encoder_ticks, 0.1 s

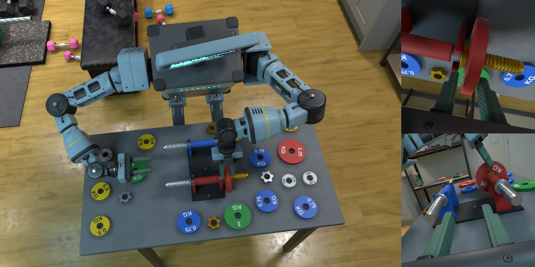R joints 67 77 -61 108 -7 61 -112, 404 -238 906, 0 100 0, 100 0 -1, 40. L joints 136 27 -99 117 -102 82 -89, 493 72 940, 40 0 -92, 1 100 0, 28. Torso joints 359. Base. Camera 983 -60 2151, -49 3 -87, 12 99 -2
2806,2925,1351,3278,1966,2737,775,40,3592,2355,924,3382,884,2984,1038,28,359,0,0,2048

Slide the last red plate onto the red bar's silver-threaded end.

2807,2925,1351,3279,1965,2736,776,40,3620,2380,951,3389,936,3012,1028,28,359,0,0,2048
